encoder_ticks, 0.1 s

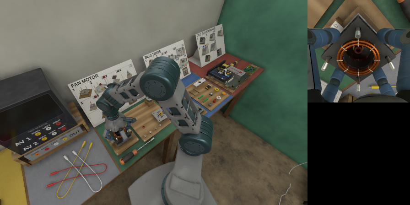R joints 40 -88 27 109 0 44 -59, 437 174 880, 0 0 -100, -31 95 0, 84, tips 0 -53 157, 52 0 157, 0 50 157, -51 0 157. Torso joints 593. Base. Camera 13 135 1563, 62 -24 -75, -37 -93 0
2501,1046,2352,3290,2047,2550,1372,84,0,-53,157,52,0,157,0,50,157,-51,0,157,593,0,0,2048

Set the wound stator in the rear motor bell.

2500,1047,2353,3289,2047,2550,1371,85,0,-55,157,54,0,157,0,52,157,-53,0,157,593,0,0,2048
